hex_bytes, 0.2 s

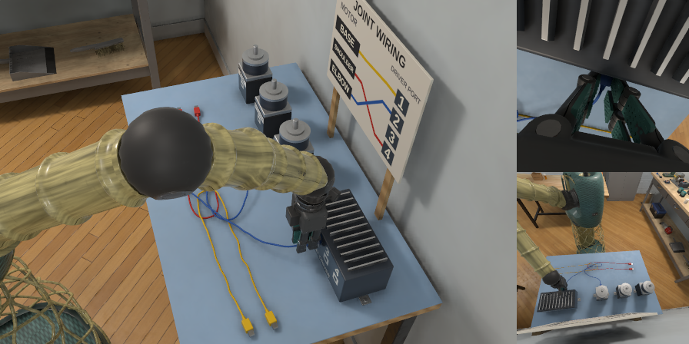R 124 1048 726, 0 100 0, 31 0 -95, 17. Camera 1113, 1 74 67, 100 -1 0

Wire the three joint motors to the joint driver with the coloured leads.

8037FC8008008007FFB26
